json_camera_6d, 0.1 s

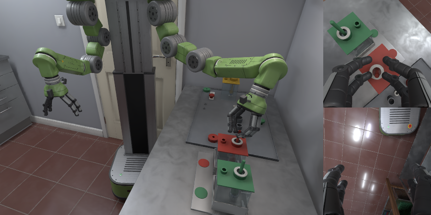R -470 18 912, 1 85 52, 100 1 -4, 126, tips 18 -74 147, 18 74 147, -18 74 147, -18 -74 147. L 281 91 708, -36 90 26, -54 -43 73, 20, tips 19 18 147, 18 -18 146, -18 -18 147, -18 18 146. Base. Camera 1454, -1 -86 -52
{"right": {"position": [-0.470, 0.018, 0.912], "rotation": [0.042, -0.519, 0.854, 0.999, 0.013, -0.042], "gripper": 0.126, "thumb": [0.018, -0.074, 0.147], "index": [0.018, 0.074, 0.147], "middle": [-0.018, 0.074, 0.147], "ring": [-0.018, -0.074, 0.147]}, "left": {"position": [0.281, 0.091, 0.708], "rotation": [-0.763, -0.120, -0.636, -0.539, -0.426, 0.727], "gripper": 0.020, "thumb": [0.019, 0.018, 0.147], "index": [0.018, -0.018, 0.146], "middle": [-0.018, -0.018, 0.147], "ring": [-0.018, 0.018, 0.146]}, "base": [0.000, 0.000, 0.000]}

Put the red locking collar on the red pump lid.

{"right": {"position": [-0.470, 0.018, 0.912], "rotation": [0.042, -0.518, 0.854, 0.999, 0.013, -0.042], "gripper": 0.126, "thumb": [0.018, -0.074, 0.147], "index": [0.018, 0.074, 0.147], "middle": [-0.018, 0.074, 0.147], "ring": [-0.018, -0.074, 0.147]}, "left": {"position": [0.282, 0.081, 0.702], "rotation": [-0.763, -0.120, -0.636, -0.539, -0.425, 0.727], "gripper": 0.020, "thumb": [0.019, 0.018, 0.147], "index": [0.018, -0.017, 0.147], "middle": [-0.018, -0.018, 0.147], "ring": [-0.018, 0.018, 0.147]}, "base": [0.000, 0.000, 0.000]}
